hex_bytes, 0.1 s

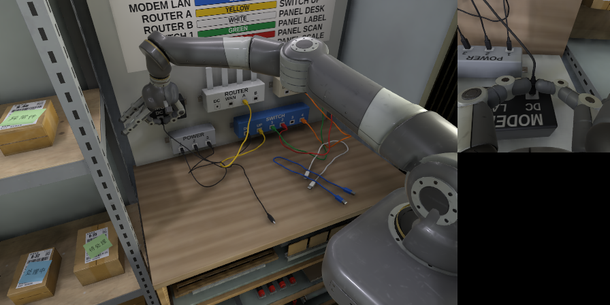R -254 489 856, -19 96 23, -92 -9 -38, 5, tips 0 -16 157, 30 127 155, 0 12 159, -30 126 155. Base. Camera 711, -2 59 81, 100 4 0

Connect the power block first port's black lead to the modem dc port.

7EC8087F78127247FBFFF800800800800800800800800800800800800800800800
